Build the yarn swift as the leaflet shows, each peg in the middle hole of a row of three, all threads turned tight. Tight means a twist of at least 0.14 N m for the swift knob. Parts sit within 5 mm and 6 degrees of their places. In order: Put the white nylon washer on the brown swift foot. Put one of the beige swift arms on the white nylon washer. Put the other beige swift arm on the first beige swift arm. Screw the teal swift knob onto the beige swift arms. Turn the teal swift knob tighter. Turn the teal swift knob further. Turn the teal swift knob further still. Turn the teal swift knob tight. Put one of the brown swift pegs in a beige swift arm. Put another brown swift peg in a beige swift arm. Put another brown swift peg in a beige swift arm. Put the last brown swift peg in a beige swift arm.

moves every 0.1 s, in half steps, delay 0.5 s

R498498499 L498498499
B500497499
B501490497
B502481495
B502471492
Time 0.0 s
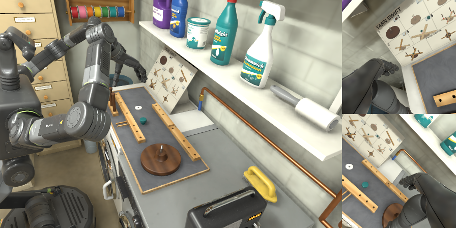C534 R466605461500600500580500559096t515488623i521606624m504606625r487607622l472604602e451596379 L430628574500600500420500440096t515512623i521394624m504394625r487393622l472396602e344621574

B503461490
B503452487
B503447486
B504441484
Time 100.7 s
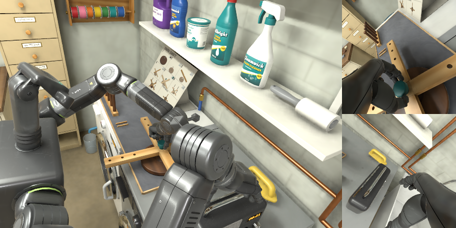C534 R539604329500600500590500544096t515488623i521606624m504606625r487607622l472604602e486609270 L505660433501600500527500404033t516479624i524431626m506430625r490459566l478461560e450596454

L497498503499614498500i498514497m500510497r500500497l501500497
L497498503499614498500m500510497e436536588
L497498503499614498500r500500497l500500498
L497498503500610500500i499514496r499500497l500500498
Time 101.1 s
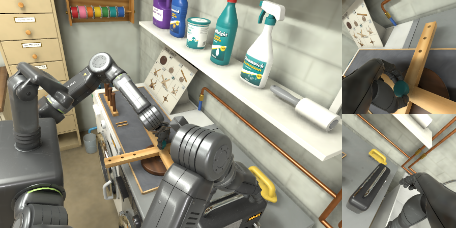C534 R539605329500600500590500544096t515488623i521606624m504606625r487607622l472604602e486609270 L505660432500600500452500412030t516477624i524432625m506431624r490459564l479461557e440593467

L498498504500604500500e459554557
L498498504498600501500r500499497l500499498
L498498504497596500500
L498498504497596500500e511592525
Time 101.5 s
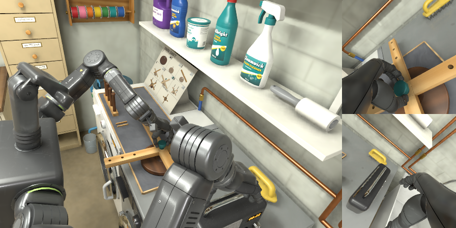C534 R539605329500600500590500544096t515488623i521606624m504606625r487607622l472604602e486609270 L505660432500600500402500480030t516476624i523432626m506431625r491460560l479461554e428600484

L498498504497600500500e536618511
L498498504498604501500t500476493r499499499l500499499
L498498504498610501500
L500498503498614501500
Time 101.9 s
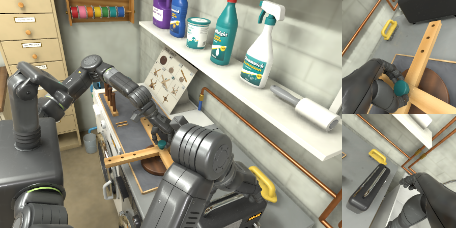C534 R539604329500600500590500544096t515488623i521606624m504606625r487607622l472604602e486609270 L505660432500600501408499538030t516476624i524432626m506431625r490459557l479460552e423611493

L500498503498616501500
L500498503500618503500e581500423
L500498503500616503500
L498498501500612503500e575472407
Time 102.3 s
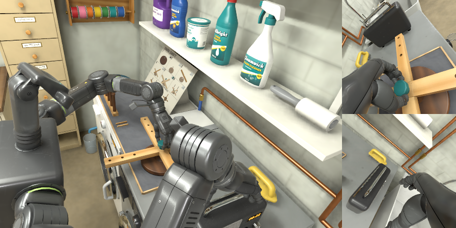C534 R539604329500600500590500544096t515488623i521606624m504606625r487607622l472604602e486609270 L505660432500600501462499592029t516476624i524432626m506431625r490458556l478459551e431628493

L498498501500594503500e556464419
L498498501501576502500e540454430
L498498501501564502500e525444438
L497500500501562502500e520424432
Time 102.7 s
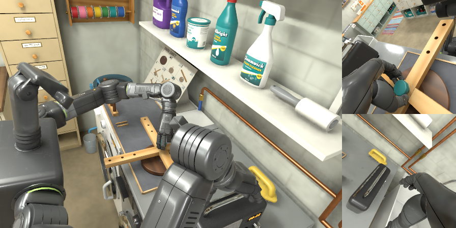C534 R539604329500600500590500544096t515488623i521606624m504606625r487607622l472604602e486609270 L505660432501600501529499596029t516475624i524431626m506431625r490458556l478459551e446630480

L497500500501560502500e515410420
Re500500500 L497498500501560502500e512414407
L498498501500560500500e514428400
L498498501500562500500e508444400
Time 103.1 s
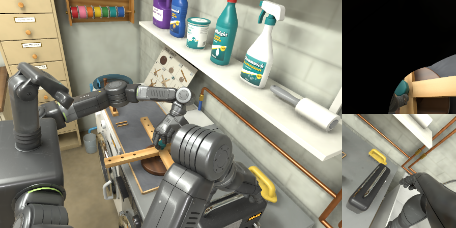C534 R539604329500600500590500544096t515488623i521606624m504606625r487607622l472604602e486609270 L505660432500600500575500566029t516476624i524431626m506431625r490458556l478459551e454622466

L498498501500564500500e505462415
L498498501500552500500
L498498501500530500500
hold
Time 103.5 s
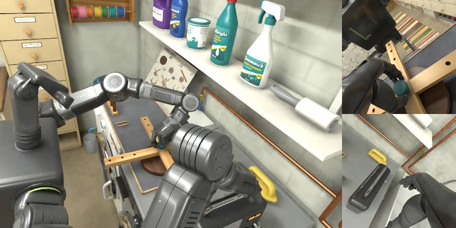C534 R539605329500600500590500544096t515488623i521606624m504606625r487607622l472604602e486609270 L505660432500600500595500530029t516476624i524432626m506431625r490458556l478459551e456606451

hold
hold
L497498500502498499500t500482495i498511497m500508497r500499499
L497498500502494499500t500494499i499504499m500503499r500499500
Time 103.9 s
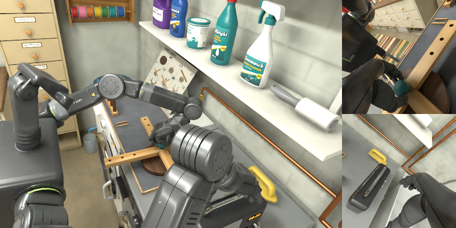C534 R539604329500600500590500544096t515488623i521606624m504606625r487607622l472604602e486609270 L505660433500600500600500497029t515476624i524432626m506431625r490458556l478459551e456600440

L496498501500486500500t500501500i500499500m500499500r500501500
L496498501499472498500t500501500i500499500m500499500r500501500
L496498501499440498500t500501500i500498500m500498500e500520551
L496498501500410500500t501502500i500498500m500498500e490530583
L495500504498390501500t501505500i500493500m500495500r500500502l500501501e477532608
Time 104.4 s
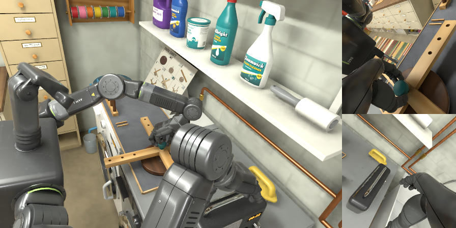C534 R539604329500600500590500544096t515488623i521606624m504606625r487607622l472604602e486609270 L505660433500600501600500497030t515476624i524432626m506430625r490458556l478459551e456600440

L495500504500384500500t501506500r500501504l501502503e461528619
L496496501500382500500t500504500l500501505e445528625
Re499502498 L497494500499382498500t500501500r500501506e434534625
L497496500499384498500l500500502e423538615
